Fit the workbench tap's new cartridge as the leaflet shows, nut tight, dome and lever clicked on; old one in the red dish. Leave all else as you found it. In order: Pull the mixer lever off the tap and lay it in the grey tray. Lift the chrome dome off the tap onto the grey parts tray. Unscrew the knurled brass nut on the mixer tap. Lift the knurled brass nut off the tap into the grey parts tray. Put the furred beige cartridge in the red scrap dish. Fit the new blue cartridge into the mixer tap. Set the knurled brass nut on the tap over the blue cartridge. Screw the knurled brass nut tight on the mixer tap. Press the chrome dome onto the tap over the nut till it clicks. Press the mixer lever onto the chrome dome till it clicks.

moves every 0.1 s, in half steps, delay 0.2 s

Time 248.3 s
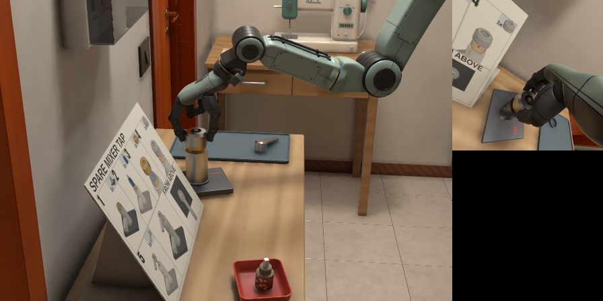C524 R481663637500600500401500516047t519524649i531589650m508590650r487552568e593628654

R500518500
R502518500
R502526500
R500532500
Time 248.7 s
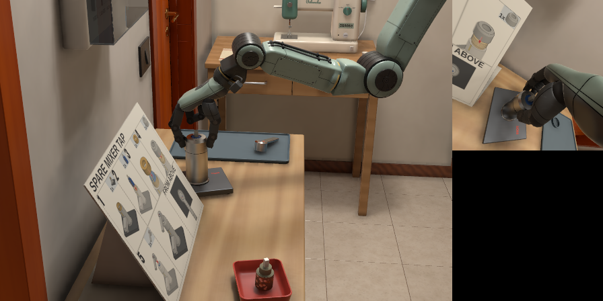C524 R481667636500600500401500517047t520523649i531589650m508590650r487552568e593629654

hold
hold
R502520502
R502510502
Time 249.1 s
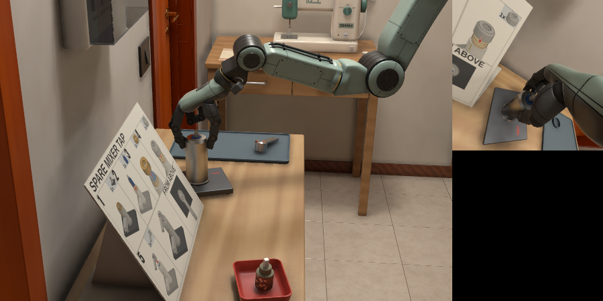C524 R481668636499600500401499517047t520523649i531588649m508589649r487552568e594629654

R500504502
R502500500
R502500500
hold
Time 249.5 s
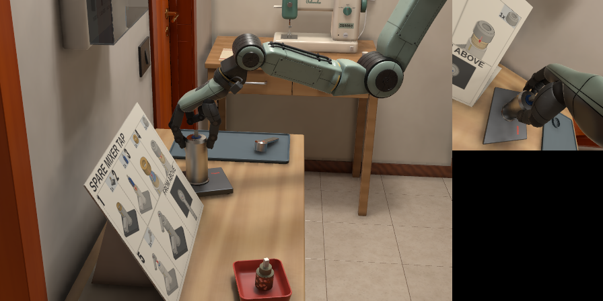C524 R481667636499600500401499517047t520523649i531588649m508589649r487552568e594629654

hold
Rt501519497i499491499m500491498
Rt500499500i500499500m500499500
Ri500501500m500501500
hold
R502500500t500500499i500501500m500501500
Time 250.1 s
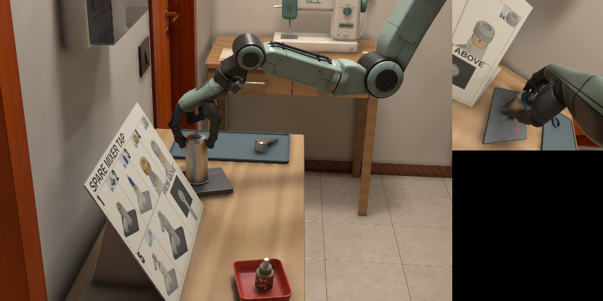C524 R481667636500600500401499517049t520522649i531589650m508590650r487552568e594629654

R500494500t500499500
R500474502t500495500i500504500m500504500r500500501
R500448502t500493500i500508500m500508500r500498505
R505424507t500495500m500507500r500497508
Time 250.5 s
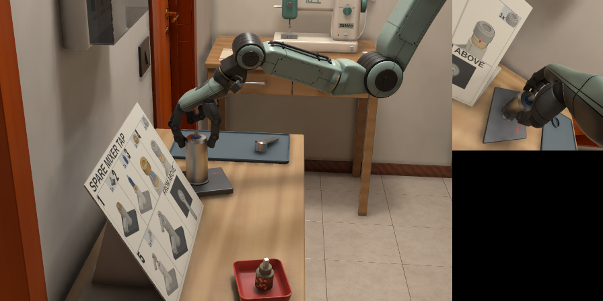C524 R481667636500600500401500517052t520520648i531591650m508592650r487552568e594629654

R511418516t500498500i500503500m500502500r500497508
R532450542496508501500i500499500m500498500r500499506
R552492565491516503500t500501500r500500504
R560518577491518503500r500500503
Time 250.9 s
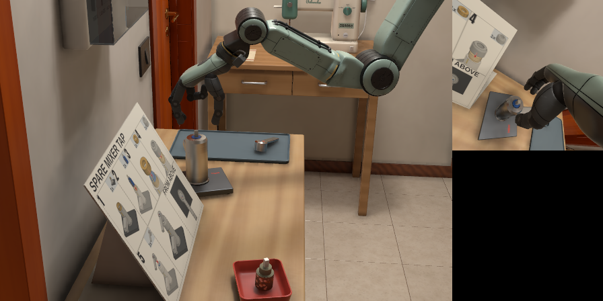C524 R483650639499600500402499517065t520514648i531598650m508599650r487548576e591628654

R562526579492518501500
R562528577492516501500
R560530575493516503500
R558530577493518503500
